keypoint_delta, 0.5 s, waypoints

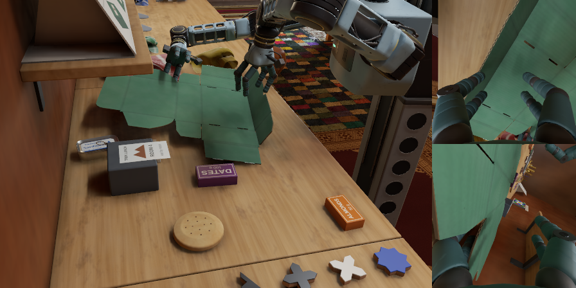R -119 502 1241, 1 20 -98, 42 -89 -18, 100, tips 19 -58 131, 19 58 131, -19 58 131, -19 -58 131. L 123 491 1103, -15 99 3, -82 -10 -57, 60, tips 19 38 131, 19 -38 131, -19 -38 131, -19 38 131. Base. Camera 1396, 2 53 85, 100 -3 0

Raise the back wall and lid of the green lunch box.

Rt500500500i500500500m500500500r500500500 L469529521512503479442488545t500500500i500500500m500499499r500501500 B500500500
